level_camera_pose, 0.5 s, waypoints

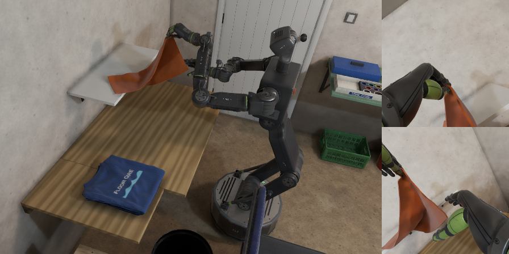R 47 932 1622, -96 21 -16, -21 -26 94, 95, tips 14 -8 124, 21 101 126, 4 102 125, -13 102 122, -28 101 104. L -57 740 1626, -71 58 40, 50 82 -29, 0, tips 14 -42 124, 22 -52 126, 3 -49 126, -13 -47 122, -27 -49 109. Base. Camera 1327, 5 65 76, 100 -7 0
R512733656404521484479474594095t500500500i500500500m500500500r500500500l500500500 L486685657429558540550582471000t500500500i500500500m500500500r500500500l500500500 B500500500

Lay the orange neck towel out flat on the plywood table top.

R508733655404521484478474594094r500501500 Lt508458473i496528485m502514492
